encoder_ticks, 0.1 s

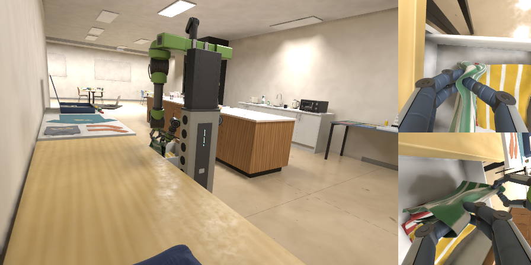R joints -72 -17 108 -6 -76 78, 289 70 820, 77 10 -63, 64 -22 74, 0, tips 0 -4 141, 12 6 144, -12 6 145. L joints -22 -2 98 22 -77 102, 472 58 809, 24 21 -95, -5 -97 -23, 0, tips 0 5 140, 12 -8 144, -12 -8 145. Torso joints 675. Base. Camera -1294 899 1309, 78 -59 -21, -59 -80 7
1224,1851,3276,1975,1188,2939,0,0,-4,141,12,6,144,-12,6,145,1792,2026,3160,2301,1174,3211,0,0,5,140,12,-8,144,-12,-8,145,675,0,0,2048

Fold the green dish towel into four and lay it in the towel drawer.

1236,1828,3295,1986,1197,2928,1,0,14,130,12,-9,137,-12,-10,136,1768,2034,3150,2286,1183,3232,0,0,-11,132,12,8,137,-12,8,137,675,0,0,2048
